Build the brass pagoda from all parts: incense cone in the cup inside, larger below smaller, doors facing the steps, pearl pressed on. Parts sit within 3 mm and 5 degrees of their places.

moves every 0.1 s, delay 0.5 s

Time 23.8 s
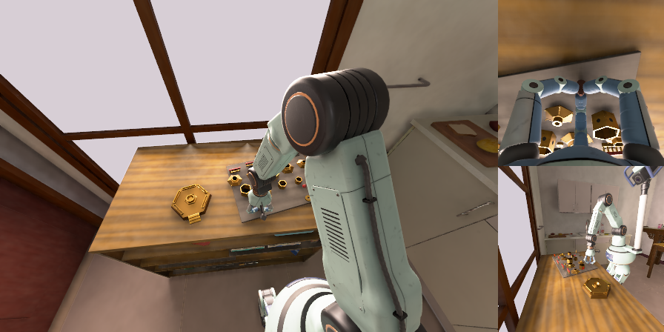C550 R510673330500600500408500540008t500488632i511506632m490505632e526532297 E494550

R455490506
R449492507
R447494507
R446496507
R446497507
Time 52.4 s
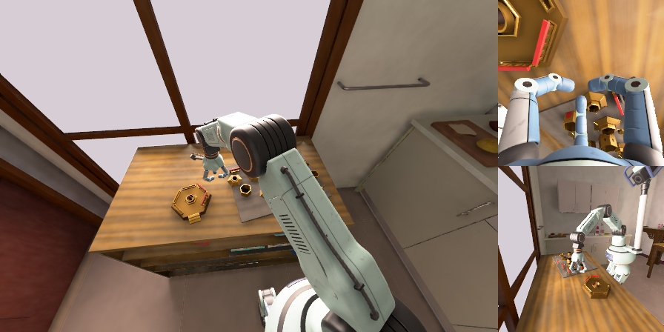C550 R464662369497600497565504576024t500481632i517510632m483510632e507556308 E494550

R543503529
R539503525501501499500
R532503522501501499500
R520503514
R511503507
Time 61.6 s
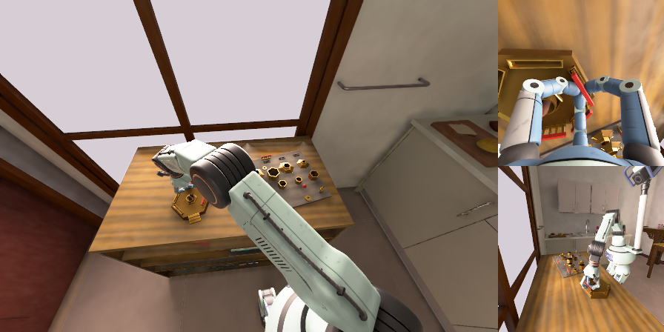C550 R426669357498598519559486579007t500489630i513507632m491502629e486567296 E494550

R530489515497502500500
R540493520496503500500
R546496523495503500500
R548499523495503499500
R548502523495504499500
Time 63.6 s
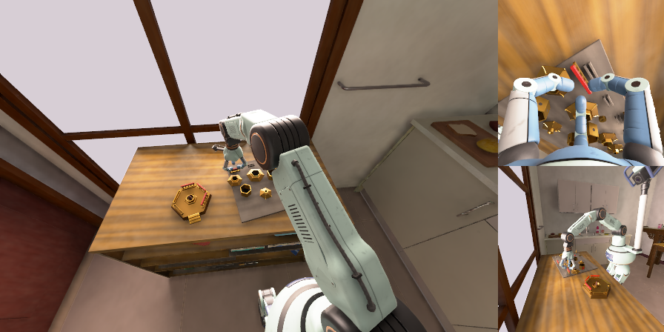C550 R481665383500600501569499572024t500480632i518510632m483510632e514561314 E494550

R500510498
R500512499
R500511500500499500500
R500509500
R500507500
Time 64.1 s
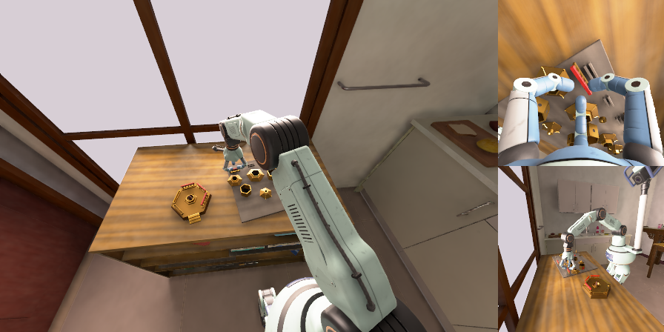C550 R481666383500600500569500572024t500480632i518510632m483510632e514562315 E494550

hold
hold
hold
Rt500506500i496498500m504498500
hold
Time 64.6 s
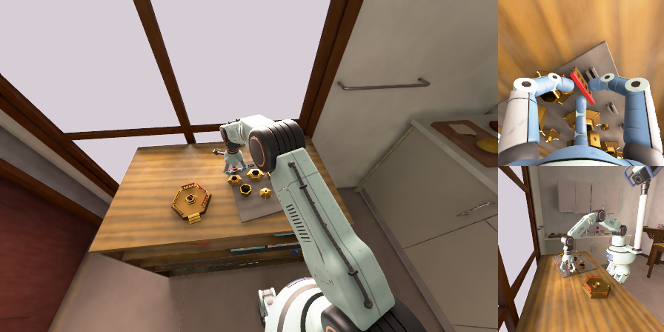C550 R481671383500600500568500573024t500480632i518510632m483510632e514565316 E494550

hold
Rt500504500i496498500m504498500
Rt500504500i496498500m504498500
Ri496498500
Rt500504500i500499500m504498500
Rt500499500i501500500m504498500
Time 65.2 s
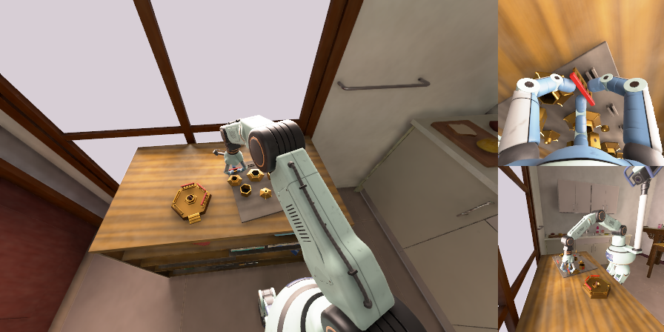C550 R481672383500600500568500573017t500485632i515509632m486508632e514565316 E494550

Rm504498500
Rm505498500
Rm505497500
Rm503499500
Rt500504497i494497496m505498495
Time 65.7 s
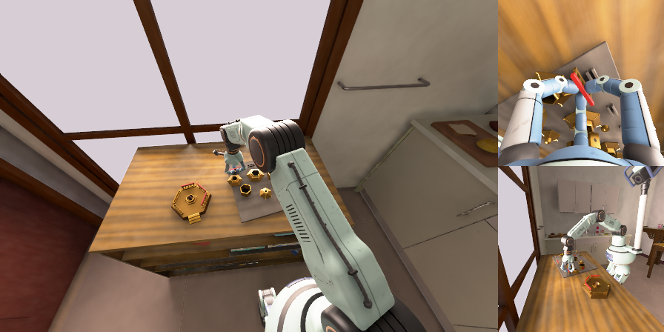C550 R481671383500600500568500573009t500489633i512507633m489506633e514565316 E494550

Rt500508495i489494492m509495491
Rt500510493i485492489m512494488
R500500500t500508495
Ri487494491m511495491
hold
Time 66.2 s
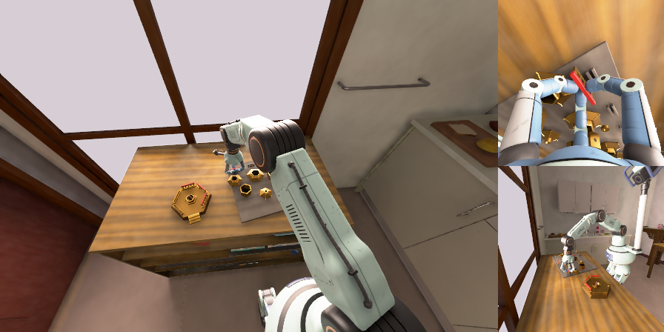C550 R481671383500600500568500573008t500487633i514507633m493503634e514565316 E494550

R500498500
R499493500
R495489497500498500500
R487486492500494500500
R476486485500488501500
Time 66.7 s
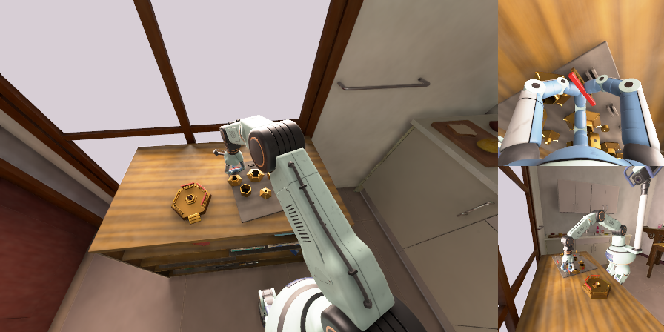C550 R481672383500600500568500573003t500491630i512506631m495502631e514565316 E494550

R465485478500482501500
R456485473500479500500
R453486472500478500500
R452487471500477501500
R453489471500476501500
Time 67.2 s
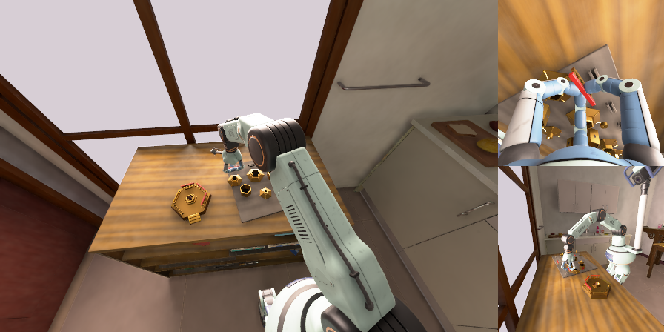C550 R477667381500600500564500577003t500491630i512506631m494502631e511561313 E494550

R453492471500476501500
R453495471500477501500
R453498472500477501500
R453501472501477501500
R455504473501478501500
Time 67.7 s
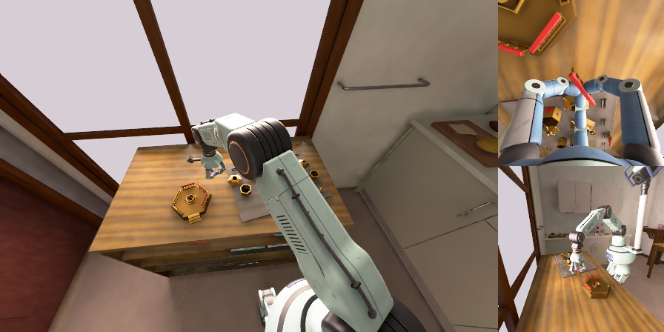C550 R453659366499600500528500596003t500491630i512506631m494502631e500558304 E494550

R461506476500481501500
R471509481500486501500
R483511490500492501500
R492510496500496501500
R498509499
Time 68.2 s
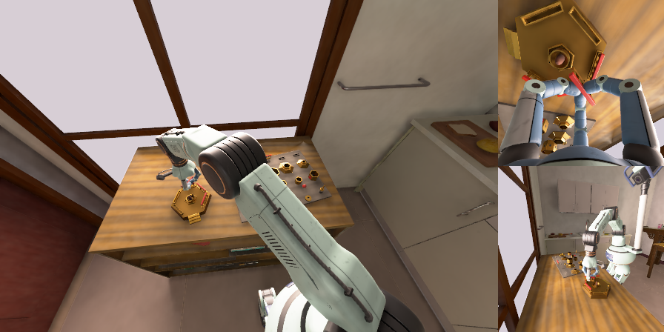C550 R428658351498600501484499599003t500491630i512506631m494502631e487564296 E494550

R500506500
R500505500
R500504500
hold
hold
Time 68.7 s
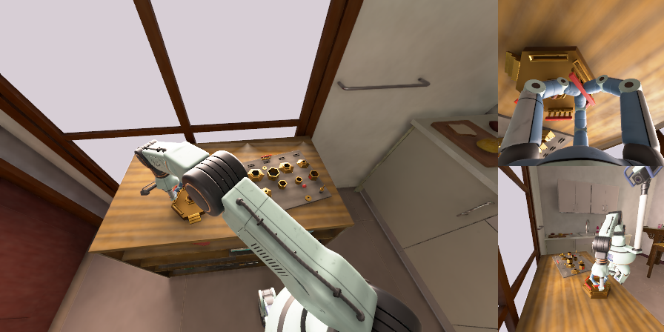C550 R416663344497600501466498594003t500491630i512506631m494502631e482570294 E494550

hold
R500500501501500500500
R500500501502499499500
R500501501504499499500
R500502501505499499500
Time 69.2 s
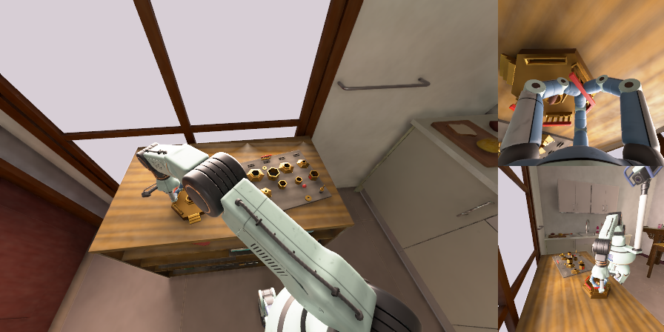C550 R416665344497600501466498594003t500491630i512506631m494502631e482571294 E494550

R500503501506499499500
R499504502505499499500
R499505501503500499500
R500506500
R501506500
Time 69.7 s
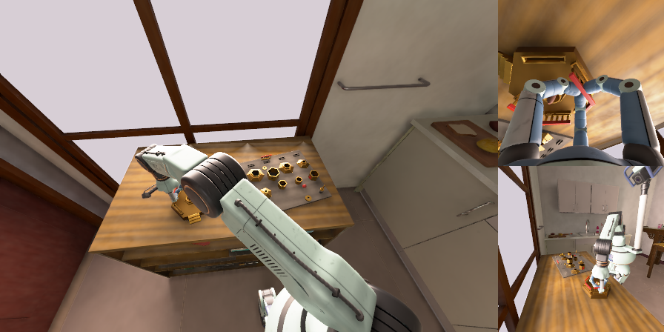C550 R416666345498600506465494593003t500491630i512506631m494502631e481570293 E494550

R501506500
R500507500
R500507500
R501507500
hold
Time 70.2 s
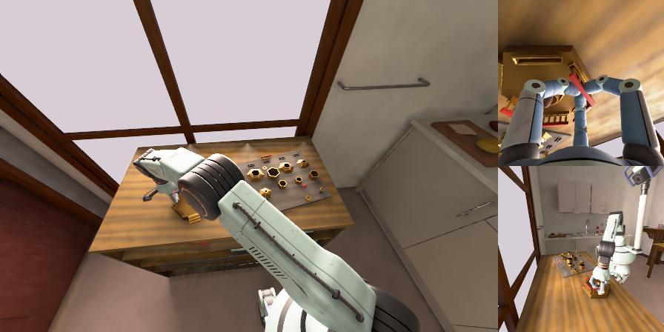C550 R416668345499599511464490593003t500492630i512506631m495502631e480570292 E494550

R500507501
hold
R501507500
hold
R500507500500500499500
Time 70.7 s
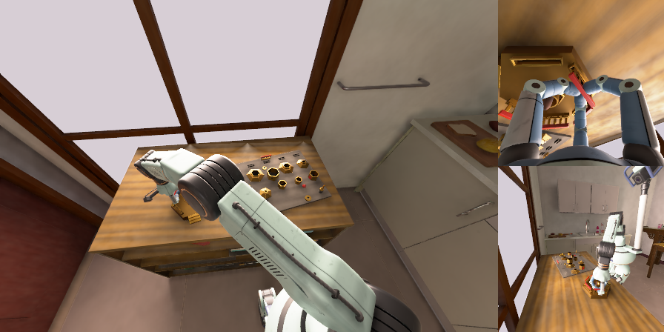C550 R416669346499599511464489593002t500492630i512506630m495502630e480571292 E494550

hold
hold
R500506501
R500505501
R500501500
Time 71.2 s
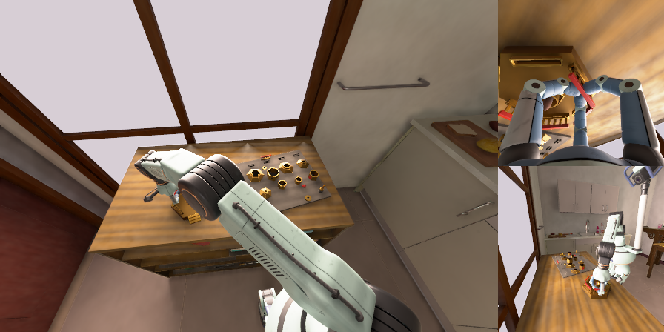C550 R416669346499599511464489593002t500492629i512506630m494502630e480571292 E494550

R500497500
R500494501500500500500
R500492501
R500491500
hold
R500498500498500500500
R500500500496500501500
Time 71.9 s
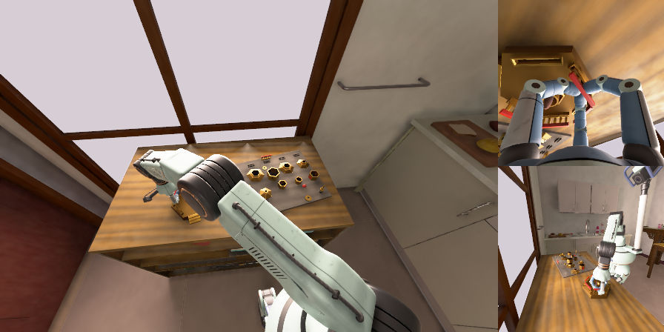C550 R416668345500599511464489593003t500491630i512506631m494502631e481570291 E494550

R501500501494501502500
R501500500491501502500
R500500501492501501500
R500500501495501501500
hold
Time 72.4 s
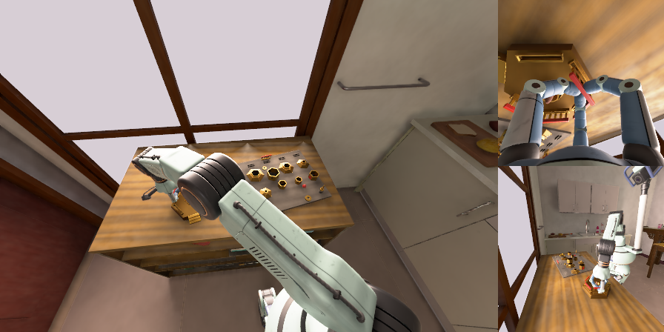C550 R416665345499600509464491593003t500491630i512506631m494502631e481570292 E494550

R500499499499500500500
R500500500
hold
hold
hold
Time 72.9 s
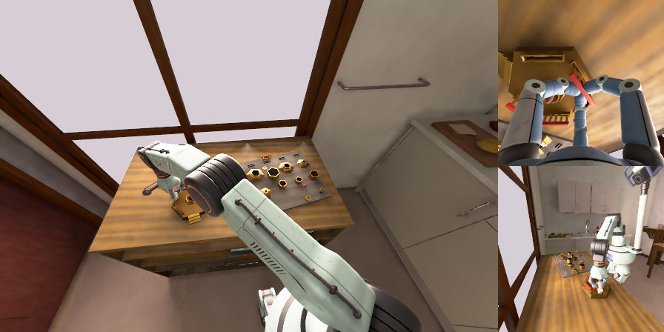C550 R416665345496600498466500594003t500491630i512506631m494502631e482573295 E494550

R500500500503500500500
R500501499505499501500
R500503499508498501500
R501505499509498501500
R501506499507499501500
R500506500
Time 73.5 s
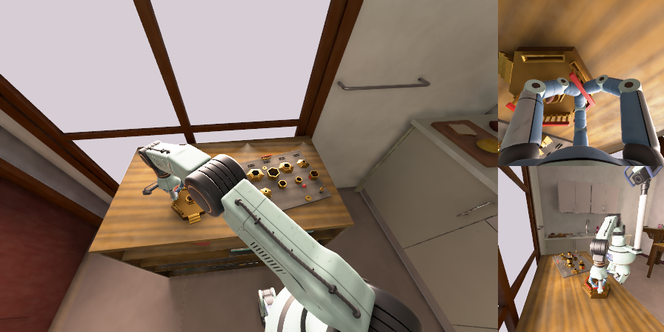C550 R416665345497600498466501594003t500491630i512506631m494502631e482574295 E494550

R500506500501499500500
R500507500
R500508500500500500500
R500508500
R500508500
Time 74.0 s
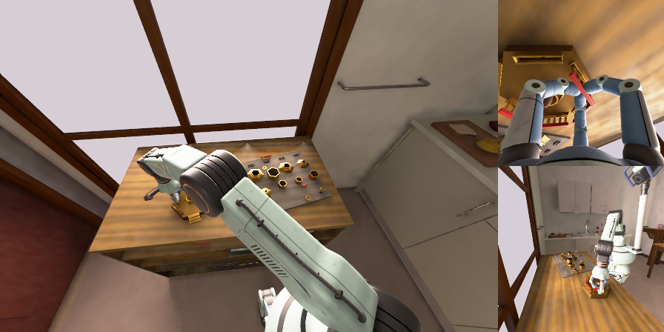C550 R416667346495599511464488592003t500491630i512506631m495502631e482567292 E494550

R500508500
R500509500
hold
hold
R500504500499501499500
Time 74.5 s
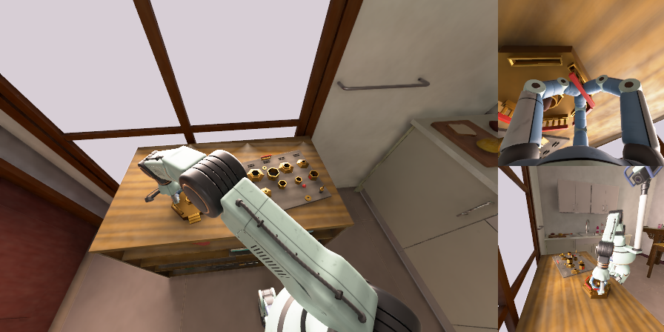C550 R416669346494599512463487592002t500492630i512506630m494502630e482568292 E494550

R500500500500502499500
R500499500499501500500
R500499499498500500500
R500499498496500500500
R499499498495500501500
R499499498495500501500
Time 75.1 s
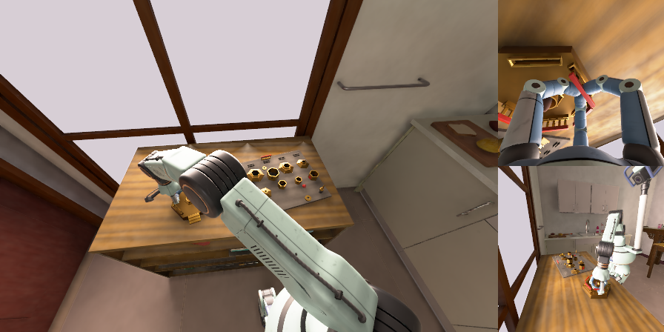C550 R416668345494599512464487592002t500492630i512506630m494502630e482568292 E494550

R499499499496500501500
R500500499496500501500
R500502499496500500500
R499503499497500500500
R499504499
